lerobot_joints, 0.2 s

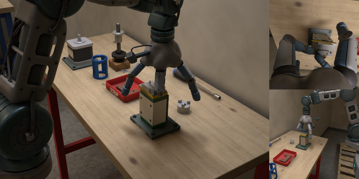R joints 24 -33 17 93 0 69 -41, 600 -2 941, 0 0 -100, 63 77 0, 9, tips 0 -14 127, 97 0 155, 0 14 127, -98 0 155. Torso joints 519. Camera 147 -635 1396, 44 75 -50, 86 -51 -1
{"j1.pos": 23.9, "j2.pos": -33.4, "j3.pos": 17.4, "j4.pos": 93.2, "j5.pos": 0.1, "j6.pos": 69.4, "j7.pos": -41.3, "grip.pos": 6, "thumb_x.pos": 0.0, "thumb_y.pos": -13.7, "thumb_z.pos": 127.4, "index_x.pos": 97.2, "index_y.pos": 0.0, "index_z.pos": 155.3, "middle_x.pos": 0.0, "middle_y.pos": 14.5, "middle_z.pos": 127.3, "ring_x.pos": -97.9, "ring_y.pos": 0.0, "ring_z.pos": 155.3, "t1.pos": 518.6}

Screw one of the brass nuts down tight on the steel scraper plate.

{"j1.pos": 27.5, "j2.pos": -38.2, "j3.pos": 18.7, "j4.pos": 91.4, "j5.pos": 0.0, "j6.pos": 69.9, "j7.pos": -69.6, "grip.pos": 7, "thumb_x.pos": 0.0, "thumb_y.pos": -13.9, "thumb_z.pos": 127.4, "index_x.pos": 116.2, "index_y.pos": 0.0, "index_z.pos": 144.6, "middle_x.pos": 0.0, "middle_y.pos": 14.9, "middle_z.pos": 127.3, "ring_x.pos": -116.0, "ring_y.pos": 0.0, "ring_z.pos": 144.6, "t1.pos": 518.8}
